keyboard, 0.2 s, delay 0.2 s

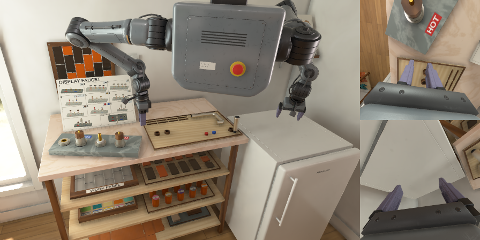R 594 578 1145, 11 88 46, -97 0 23, 94. L -172 633 1126, 0 100 0, -31 0 95, 32. Base. Camera 766, 2 48 88, 100 -4 0

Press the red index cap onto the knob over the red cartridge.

L> d48 f1 w12 e2
